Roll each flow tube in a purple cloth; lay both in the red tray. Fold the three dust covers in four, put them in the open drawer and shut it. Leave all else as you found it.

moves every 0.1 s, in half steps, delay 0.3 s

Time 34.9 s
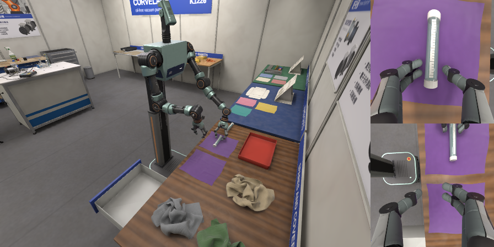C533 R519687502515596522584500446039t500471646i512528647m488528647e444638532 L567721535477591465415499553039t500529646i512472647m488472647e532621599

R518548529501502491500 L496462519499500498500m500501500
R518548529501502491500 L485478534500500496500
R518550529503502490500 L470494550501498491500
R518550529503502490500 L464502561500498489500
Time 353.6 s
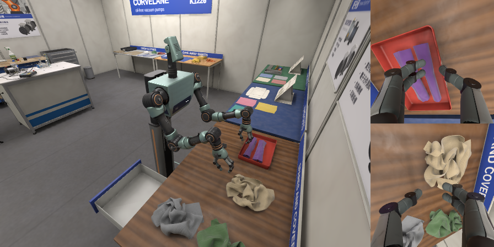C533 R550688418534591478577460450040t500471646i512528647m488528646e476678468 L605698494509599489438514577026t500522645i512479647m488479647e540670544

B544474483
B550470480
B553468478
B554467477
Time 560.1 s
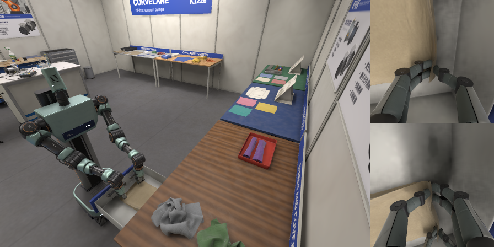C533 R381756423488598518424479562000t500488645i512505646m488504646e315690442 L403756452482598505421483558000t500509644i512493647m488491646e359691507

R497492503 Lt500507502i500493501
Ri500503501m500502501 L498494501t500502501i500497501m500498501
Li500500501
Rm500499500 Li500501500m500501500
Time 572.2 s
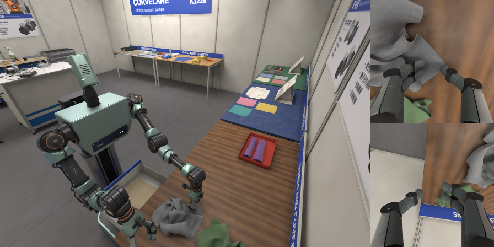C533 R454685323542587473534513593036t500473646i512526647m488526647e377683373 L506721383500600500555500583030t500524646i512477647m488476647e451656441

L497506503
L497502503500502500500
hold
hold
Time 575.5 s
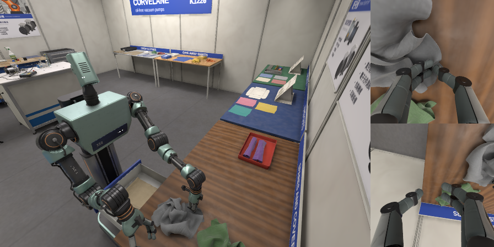C533 R455682322542587473534513593036t500473646i512526647m488526647e378680373 L504721380499600498556502583000t500510647i512494647m488492648e452651440

R499452503e505456496 L497452503e504456499
R499456503e502458499 L497456503e504452499
R499458503e502458499 L497458503e506450500
R499458503e502458499 L497456503e506452498
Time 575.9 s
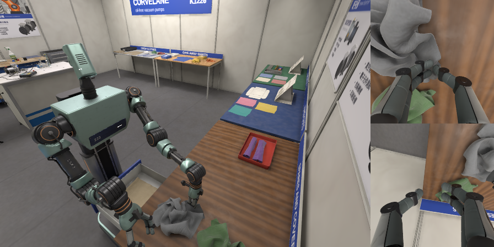C533 R454672323542587473534513593036t500473646i512526647m488526647e378671373 L504710380499600498556502583000t500510647i512494647m488492648e451643440

R498458501e501458497 L497458503e506452500
R498458501e501458497 L497458503e506452500
R499456503e502456499 L499454503e504452500
R499458503e502458499 L499456503e506452500
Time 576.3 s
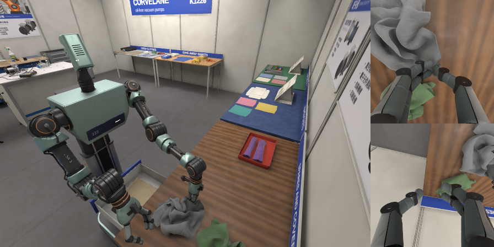C533 R454662323542587473534512593036t500473646i512526647m488526647e378662373 L504701380499600498556502583000t500510647i512494647m488492648e451634440

R499458503e502458499 L498458505e504454500
R499456503e502458499 L498456505e504454500
R499454503e504456499 L497454503e504452499
R499456503e501458497 L497456503e504452499
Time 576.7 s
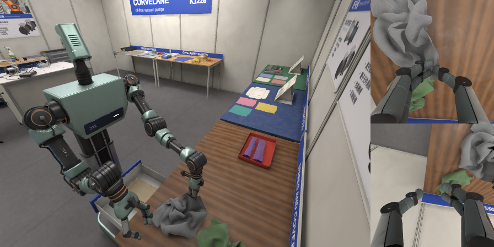C533 R455653323542587473534512593036t500473646i512526647m488526647e378652373 L504692380499600498556502583000t500510647i512494647m488492648e451624440

R498460501e501460497 L497458503e506454498
R498460501e501458497 L497458503e506452498
R499460503e502458499 L497460503e506452498
R499456503e502458499 L497456503e504452499
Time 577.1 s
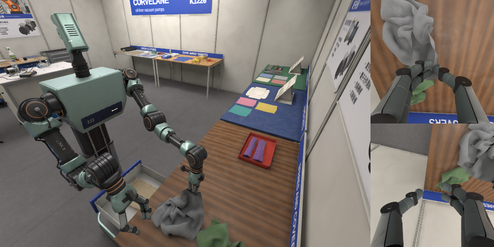C533 R455644323542587473534512593036t500473646i512526647m488526647e378643373 L504683380499600498556502583000t500510647i512494647m488492648e451616440

R497458503e502458499 L497458503e506454500
R497460503e502460499 L497460503e506454500
R499464503e500460500 L497462503e506452500
R499470503e496462501 L498470505e508450499
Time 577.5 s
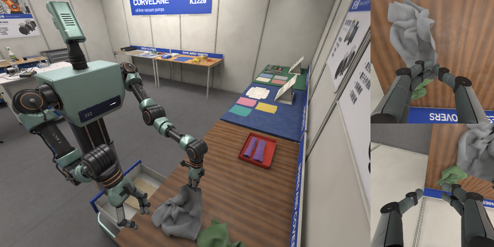C533 R455635323542587473534512593036t500473646i512526647m488526647e378634373 L504674380499600498556502583000t500510647i512494647m488492648e451606440

R499480503e498474501 L498480505e508464499
hold
hold
hold
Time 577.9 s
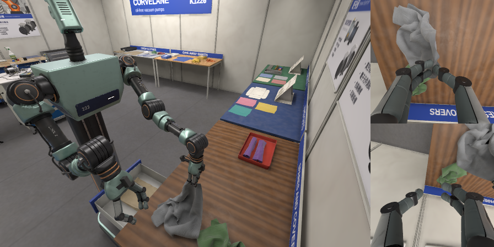C533 R455628323542587473534512593036t500473646i512526647m488526647e377626373 L504666380499600498556502583000t500510647i512494647m488492648e451597440

hold
L497494503
hold
hold
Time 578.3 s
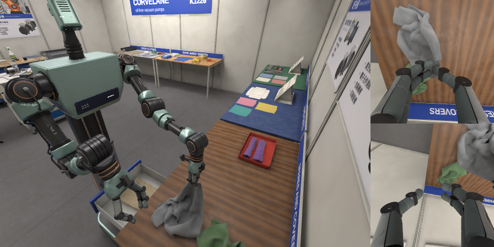C533 R455627323542587473534512593036t500473646i512526647m488526647e377625373 L504666380499600498556502583000t500510647i512494647m488492648e452596440

hold
R495506508502492499500 L501484513495500498500
R489516515504484499500 L505468524491498493500
R486518518504482499500 L505464530488498492500
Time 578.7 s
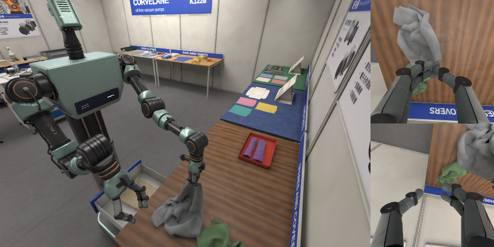C533 R454627323542587473534513593036t500473646i512526647m488526647e377625373 L504665380499600498556502583000t500510647i512494647m488492648e451596440

R486520520503482497500 L503462531488498492500
R484530525505476496500 L509452539485498489500
R481538529507468497500 L514440548482498486500
R480540531507466497500 L516434552480498486500
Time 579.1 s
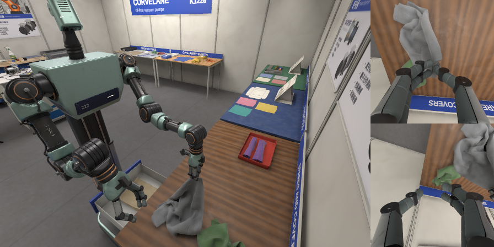C533 R453631326546587480523510597036t500473646i512526647m488526647e373627372 L506659385504599491555506583000t500510647i512494647m488492648e446606444

R479542534509464496500 L515430554477498485500
R479542534509464495500 L515432554479498485500
R479540534507466495500 L513434551479496485500
R483538534505474496500 L507432546479496480500
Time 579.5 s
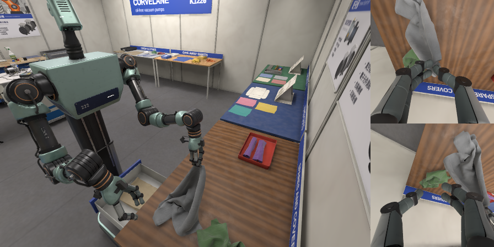C533 R449640332551586496500504600036t500473646i512526647m488526647e362630370 L509647394514596476555512583000t500510647i512494647m488492648e441616452

R489534532502484495500 L499432541482496477500
R492536533502488495500 L496432540484494474500
R490536534502488495500 L496432538481494473500
R490534534502488495500 L496432538481494473500
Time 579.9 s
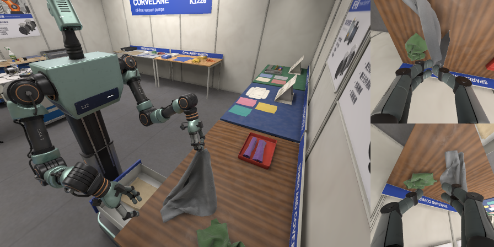C533 R445650340553584512477500597036t500473646i512526647m488526647e351632371 L512630405530587461555518582000t500510647i512494647m488492648e439624464

R490534534502488495500 L496432540483494472500
R492534533502488495500 L496434538483494472500
R492534533502488495500 L497434537481494473500
R491534531500490496500 L497434537481494473500
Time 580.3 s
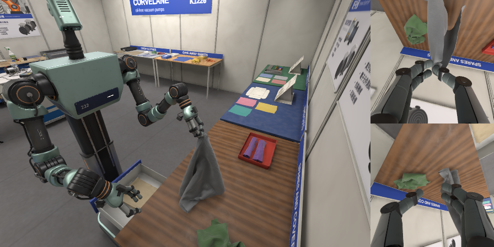C533 R444657347555582518469500595036t500473646i512526647m488526647e347634375 L511617412547575453555518582000t500510647i512494647m488492648e435627469

R490532530500490496500 L497440536484494476500
R493518520 L498462522490496485500
hold
hold
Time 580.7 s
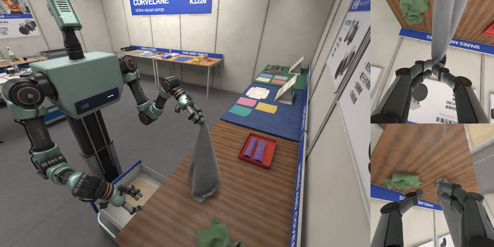C533 R442665354556580523461500592036t500473646i512526647m488526647e344635380 L511602420562557446555518582000t500510647i512494647m488492648e434631479

hold
hold
hold
L495496504
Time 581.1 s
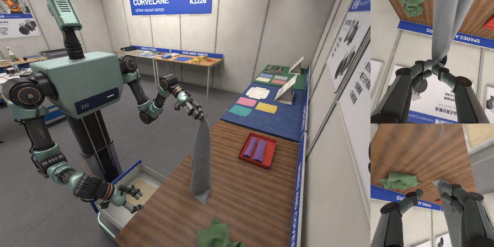C533 R442666355556579525460500591036t500473646i512526647m488526647e342636382 L512599422566552445555518582000t500510647i512494647m488492648e434631483

hold
L496498501
hold
hold
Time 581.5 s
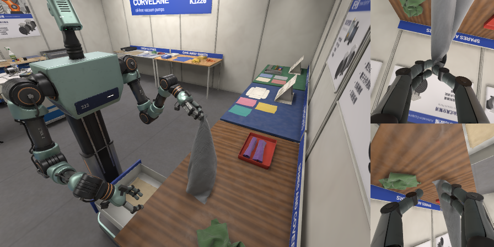C533 R442666355556579525460500591036t500473646i512526647m488526647e342636382 L511599422566552445555518582000t500510647i512494647m488492648e434631483

hold
hold
hold
hold
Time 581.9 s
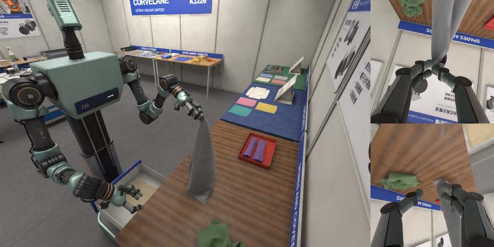C533 R442666355556579525460500591036t500473646i512526647m488526647e342636382 L511599422565552445555518582000t500510647i512494647m488492648e434632482

hold
hold
hold
hold
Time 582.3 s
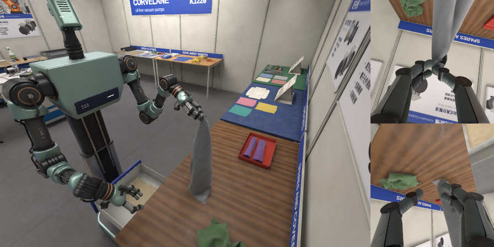C533 R442666355556579525460500591036t500473646i512526647m488526647e342636382 L511599422565552445555518582000t500510647i512494647m488492648e434632482

hold
hold
hold
hold
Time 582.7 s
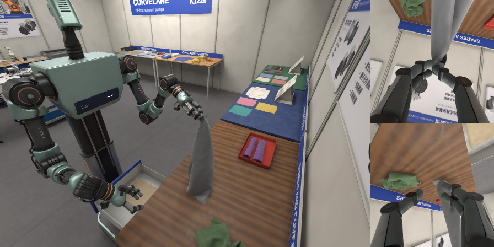C533 R442666355556579525460500591036t500473646i512526647m488526647e342636382 L511599422565552445555518582000t500510647i512494647m488492648e434632482

hold
hold
hold
hold
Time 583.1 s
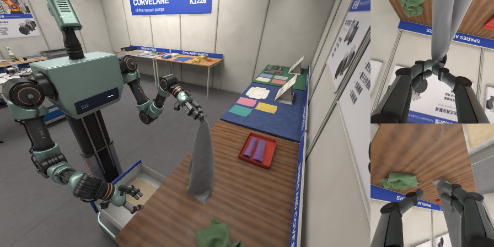C533 R442666355556579525460500591036t500473646i512526647m488526647e342636382 L511599422565552445555518582000t500510647i512494647m488492648e434632482

hold
hold
hold
hold
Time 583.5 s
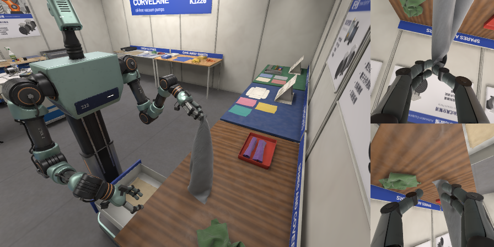C533 R442666355556579525460500591036t500473646i512526647m488526647e342636382 L511599422565552445555518582000t500510647i512494647m488492648e434632482

hold
hold
hold
hold
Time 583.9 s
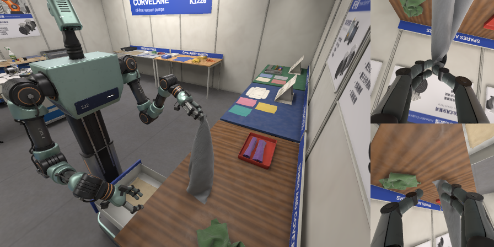C533 R442666355556579525460500591036t500473646i512526647m488526647e342636382 L511599422565552445555518582000t500510647i512494647m488492648e434632482

hold
hold
hold
hold
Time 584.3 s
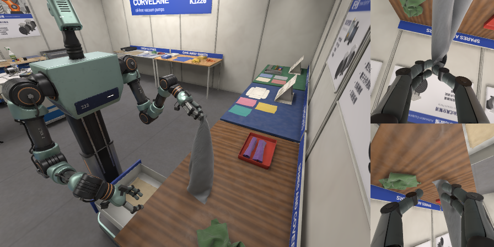C533 R442666355556579525460500591036t500473646i512526647m488526647e342636382 L511599422565552445555518582000t500510647i512494647m488492648e434632482

hold
L513490490505496509500
L530480478509490518500
L538476470510488520500
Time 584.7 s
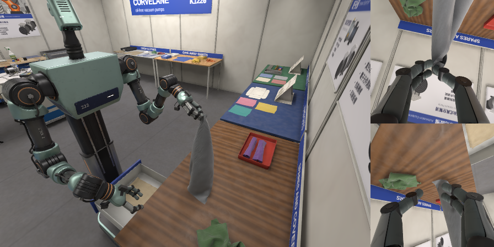C533 R442666355556579525460500591036t500473646i512526647m488526647e342636382 L511599422565552445555518582000t500510647i512494647m488492648e434632482

L536478471510488520500
L533478474510488520500
L532476477508486520500
L519482484498480518500
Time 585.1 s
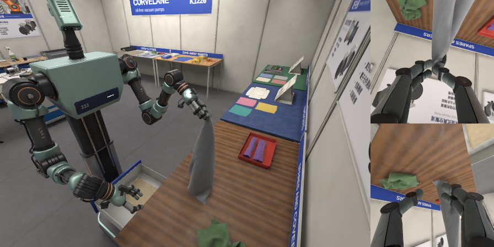C533 R442666355556579525460500591036t500473646i512526647m488526647e342636382 L518596417562563453547519586000t500510647i512494647m488492648e442625470

L510490492489476515500
L505496496484474515500
L504496499484474515500
L506494498484474515500
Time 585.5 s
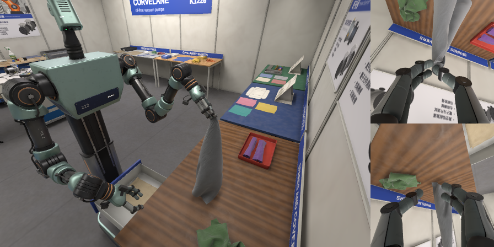C533 R442666355556579525460500591036t500473646i512526647m488526647e342636382 L524592412557573462532523592000t500510647i512494647m488492648e450615459

L507494495484474513500
L505496496484474513500
L505496496484474515500
L506496498484474515500
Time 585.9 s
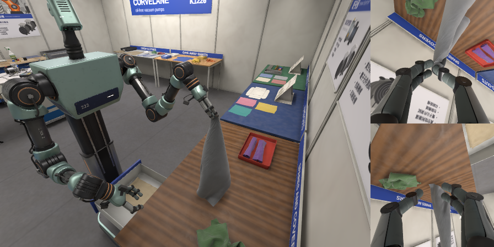C533 R441666355556579525460500591036t500473646i512526647m488526647e342636382 L525592411556575465510536593000t500510647i512495647m488492648e452612457

L506494498484474515500
L506494498482474515500
L506496498482474515500
L505496496484474515500
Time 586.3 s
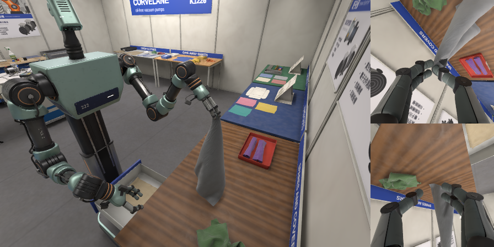C533 R442666355556579525460500591036t500473646i512526647m488526647e342636382 L527592410555577467487547587000t500510647i512495647m488492648e453610456

L505494496484474515500
L505494496484474515500
L505494496484474515500
L506494498484474515500
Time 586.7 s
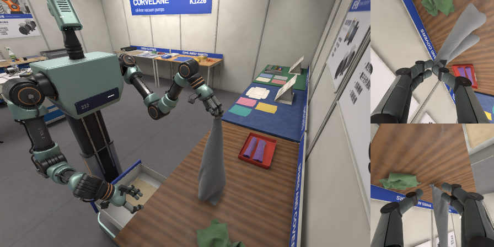C533 R442666355556579525460500591036t500473646i512526647m488526647e342636382 L529591409552579468465555576000t500510647i512495646m488492648e456607455

L506496498484474513500t500477486
L506496498484474513500
L506494498484474515500
L502496499484472515500
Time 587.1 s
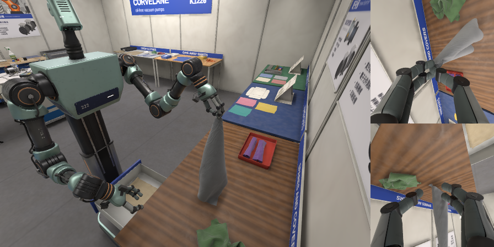C533 R442666355556579525460500591036t500473646i512526647m488526647e342636382 L530590408549581468444557560000t500503644i512497646m488500644e459604455

L500498500483470511500
L498498501481470512500
L498496501481468512500
L500496500484470513500
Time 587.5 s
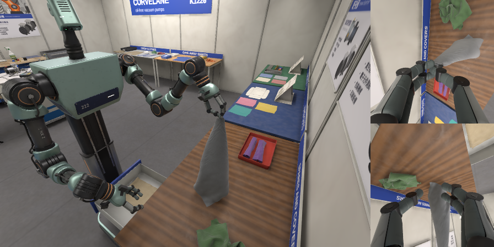C533 R442666355556579525460500591036t500473646i512526647m488526647e342636382 L532590407547582469427557539000t500503644i512496646m488500644e460602454

L500498500484470513500
L499498503483470511500
L499498503483470511500
L498498501484470513500
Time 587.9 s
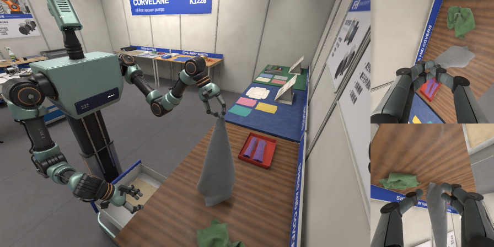C533 R441666355556579525460500591036t500473646i512526647m488526647e342636382 L532590406547583469416553513000t500503644i512496646m488500644e461601454

L498498501484470513500
L498498501483468511500
L499498503483468511500
L499498503484470513500
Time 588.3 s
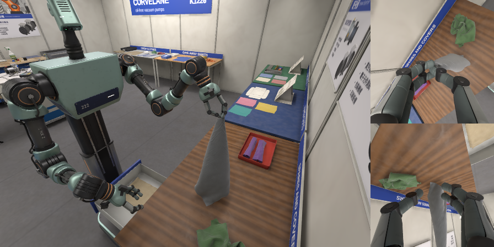C533 R442666355556579525460500591036t500473646i512526647m488526647e342636382 L532590406546583469411544486000t500503644i512496646m488500644e461601454

L501498502484470513500
L500498500484470513500
L498496501483470511500
L498496501483470511500i500511494
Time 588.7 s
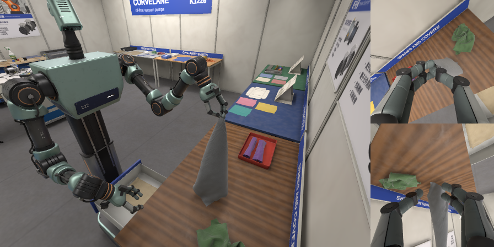C533 R442666355556579525460500591036t500473646i512526647m488526647e342636382 L532590406546583469414533460000t500503644i512496646m488500644e461601454

L498498501484470513500i500511494
L501498502484470513500
L501498502485470510500t500492495i500504498m500508496
L499498503490482506500t500492496m500507497
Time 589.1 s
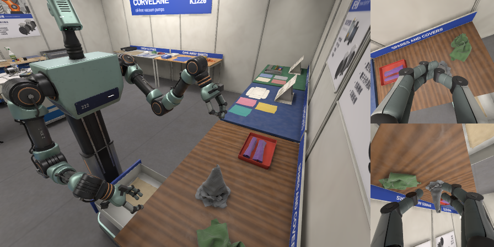C533 R442666355556579525460500591036t500473646i512526647m488526647e342636382 L533590406545584469424518437000t500499642i512504643m488500644e462600454

Lt500491495m500508496
L496498501500500500500t500494497i500502499m500506497
Lt500499499i500498501m500502499
Lt500502500i500495502m500499500
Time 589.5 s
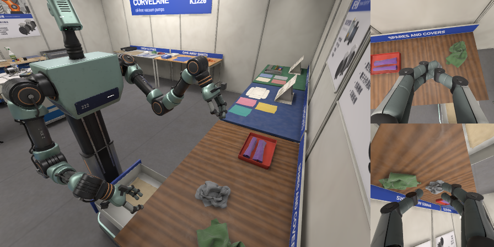C533 R442666355556579525460500591036t500473646i512526647m488526647e342636382 L533590406545584469435507424000t500500643i512503643m488499645e462600454

Lt500505502i500493503m500498501
L499498503t500504501
hold
Lt500504501
Lt500504501
L495524504503500503500t500510502i500488504m500493502
L490562508507502508500t500525503i500479504m500480503
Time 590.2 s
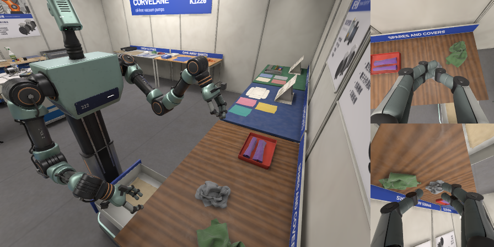C533 R442666355556579525460500591036t500473646i512526647m488526647e342636382 L533590406545584469435507424000t500501642i512502644m488497646e462600454

L487584511509504512500t500538503i500465505m500466503
L488588513510504513500t500533503i500459505m500474501
L488584513509504512500t500521500i500473501m500479499
L486588514509504512500i500486498m500490498
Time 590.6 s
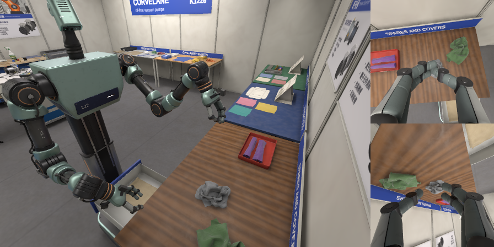C533 R441666355556579525460500591036t500473646i512526647m488526647e342636382 L532599407541587472434507425007t500514644i512493646m488486648e461602455

L486586514509504512500t500504500
L488584513511504511500i500499499
L487584511511504511500t500499500
L487586511509504512500
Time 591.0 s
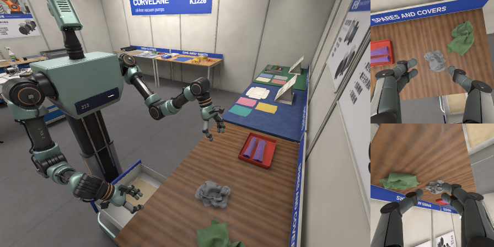C533 R442666355556579525460500591036t500473646i512526647m488526647e342636382 L529619410532592477431506428063t500541645i512461648m488462647e456610459

L488588513509504512500i500501500m500501500
L488586513509504512500t500499500
L487584511509504512500
L487586511509504512500t500498501i500501500
